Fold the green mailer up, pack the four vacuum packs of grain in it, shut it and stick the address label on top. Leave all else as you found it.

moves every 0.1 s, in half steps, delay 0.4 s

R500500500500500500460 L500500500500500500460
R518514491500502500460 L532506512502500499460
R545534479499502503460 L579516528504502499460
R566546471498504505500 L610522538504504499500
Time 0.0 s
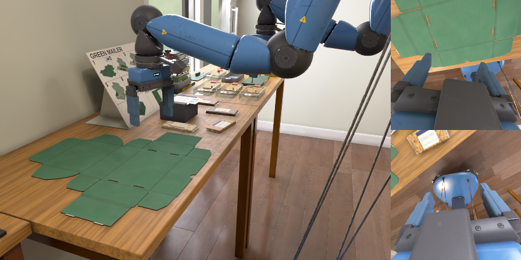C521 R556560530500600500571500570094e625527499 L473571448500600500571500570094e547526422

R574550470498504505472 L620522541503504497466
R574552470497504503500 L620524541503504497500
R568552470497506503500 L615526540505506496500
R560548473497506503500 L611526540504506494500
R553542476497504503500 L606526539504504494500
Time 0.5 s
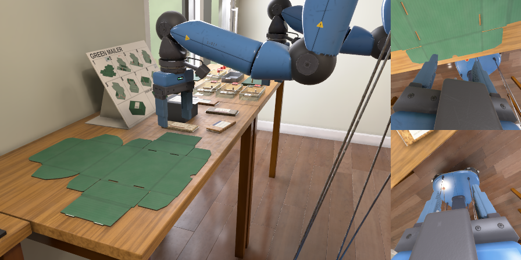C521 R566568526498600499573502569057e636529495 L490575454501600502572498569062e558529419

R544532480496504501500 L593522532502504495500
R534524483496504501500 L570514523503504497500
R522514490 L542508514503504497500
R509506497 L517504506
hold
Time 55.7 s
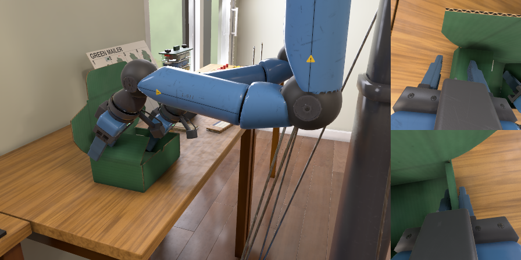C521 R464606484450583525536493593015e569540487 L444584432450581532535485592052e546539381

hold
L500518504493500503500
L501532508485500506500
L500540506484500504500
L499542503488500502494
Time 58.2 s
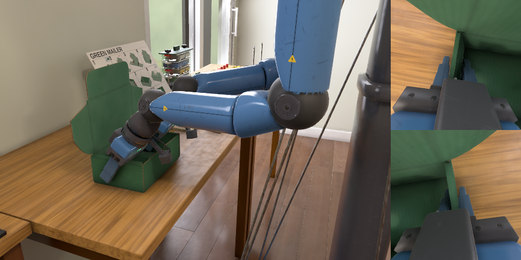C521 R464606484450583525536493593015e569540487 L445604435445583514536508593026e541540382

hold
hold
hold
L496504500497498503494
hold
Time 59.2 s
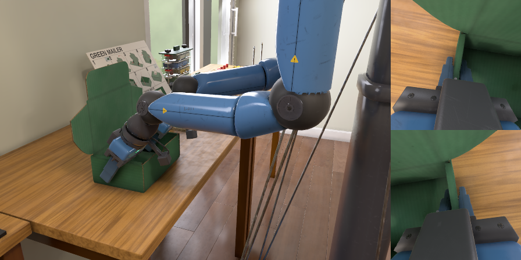C521 R464606484450583525536493593015e569540487 L445604434445582516536506593014e542539382

L496510500495500504507
L496518500
L496528500
L497534499
L497534499496498501507
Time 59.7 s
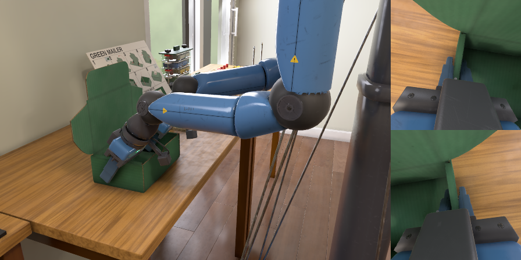C521 R464606484450583525536493593015e569540487 L445604434445582516536506593014e542539382

L497532499497498503500
L496528501498502505507
L496526500498500505500
hold
hold
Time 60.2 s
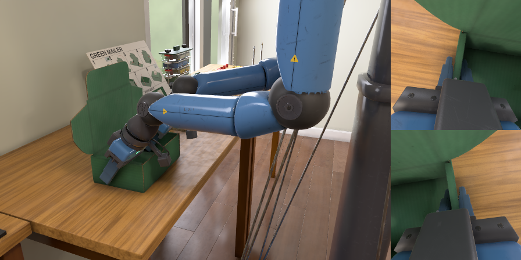C521 R464606484450583525536493593015e568539487 L445605434446583514535508593016e541539383

L494504502500500500500
hold
hold
R500514506
L498502501500500500500
hold
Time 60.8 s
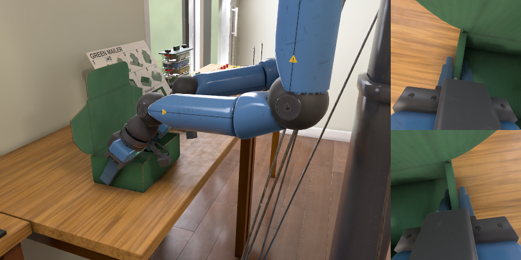C521 R464606484450583525536493593015e569540487 L445606434447583515536506593015e541540383

hold
L498500501499500503507
hold
L498500501500500500500
hold
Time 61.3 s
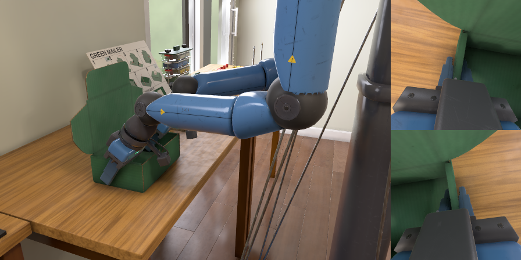C521 R464606484450583525536493593015e569540487 L445606434448584515536505593015e541540383

hold
hold
R500518504506500504511 L495512498496500508512
R500524504506500504515 L495522498493500511515
L495524498495500508500
hold
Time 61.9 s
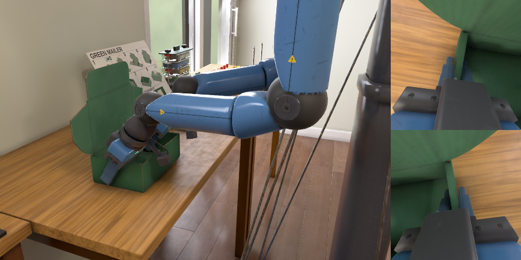C521 R464606484450583525536493593015e569540487 L445606434448584516536504593014e541540383

hold
R500520504 L497522499
R500508504 L497508499
R498492505 L497492499
R498478505 L496478500
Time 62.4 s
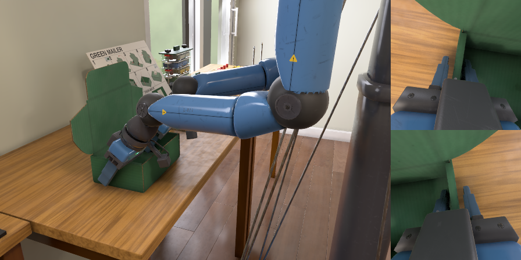C521 R464606484450583525535493593030e568539486 L445606434446583515537508593029e541539383

R499462503 L498464501
R507444497 L507446497
R513430495 L515432494
R517430494 L517430494
R523438498498504501540 L520436486499500498516
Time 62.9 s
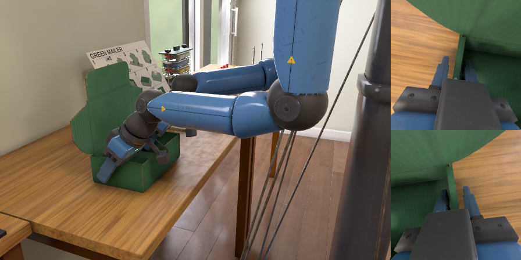C521 R464603485450582527536491593030e570540487 L444603434445582514536509593029e542540382

R545466528484526502540 L538448454500496487500
R567492560467550502540 L560458420497494475500
R582506576460562500540 L569464404497494469500
R584510577461564498540 L571468399496494467500
R584516576464566494535 L570472397494494468500
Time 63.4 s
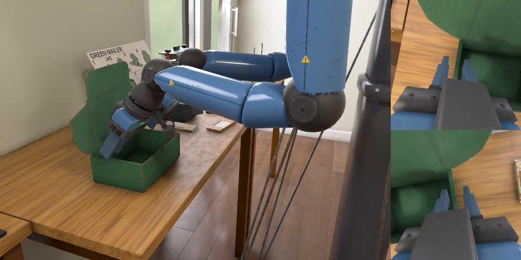C521 R469586484449582527539494592030e575539488 L449585431445583514536508593029e547539379

R580520577466568489500 L568474396494496468500
R578524578467568487500 L568476396493496469500
R578526578471570485500 L562478402491496471500
R580526577473572484500 L540488440493498481500
R578526578475572484500 L514496480
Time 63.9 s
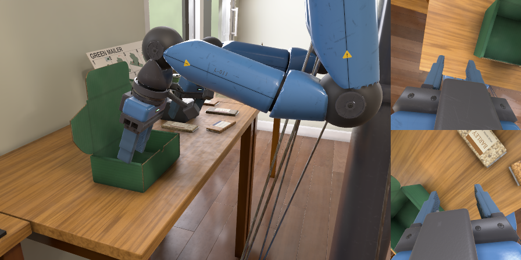C521 R491588505466592521584519551078e590538486 L468575404470595509532501595045e560537378

R574526577477572483500
R567524571481568484500 L499502498
R554520559486556486500
R538514544492540490500
R519506523496522495500 L500500500
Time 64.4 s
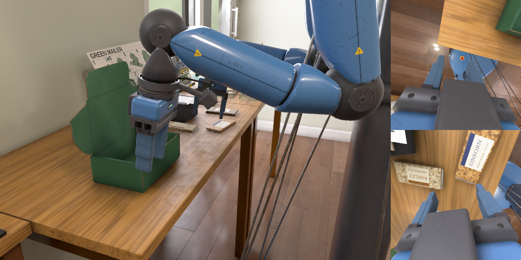C521 R513595526489599508598512483078e587538478 L479571388486599504530500595045e564536384

hold
hold
hold
hold
hold
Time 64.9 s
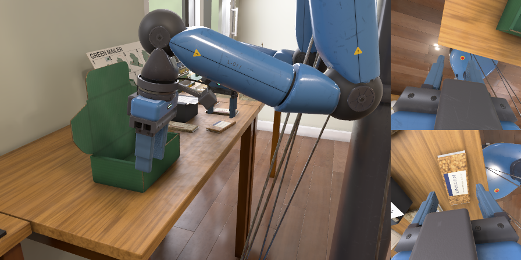C521 R523598538499600500584501446078e578539479 L479571388486599504530500595045e563536384

R504500500 L503498501
hold
hold
hold
hold
R501522502
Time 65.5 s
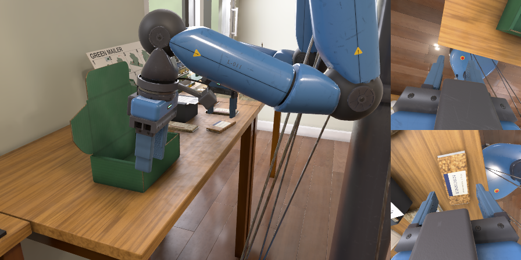C521 R523598537499600500584501446078e578539479 L479571388486599504530500595045e564536384

R503544503500502500500
R503546503
R501536502
R500524500
R500514500
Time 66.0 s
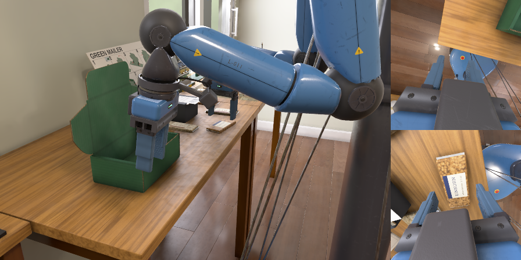C521 R524602538500600500584500446078e578539479 L479571388486599504530500595045e564536384

R500506500
R500502500
hold
R500500500500500500466
hold
